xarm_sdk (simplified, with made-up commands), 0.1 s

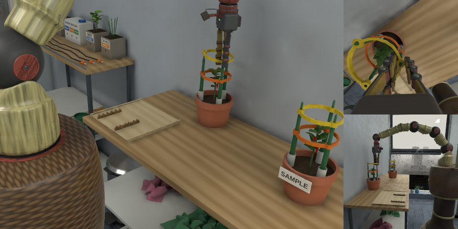R 798 133 1080, 2 1 -100, -44 -90 -2, 18. Camera -160 -783 1501, 56 70 -44, 79 -61 3
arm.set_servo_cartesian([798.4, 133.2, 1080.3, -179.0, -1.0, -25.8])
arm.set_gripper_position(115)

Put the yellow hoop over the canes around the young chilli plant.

arm.set_servo_cartesian([794.4, 133.3, 1060.1, -180.2, -0.1, -25.6])
arm.set_gripper_position(1)
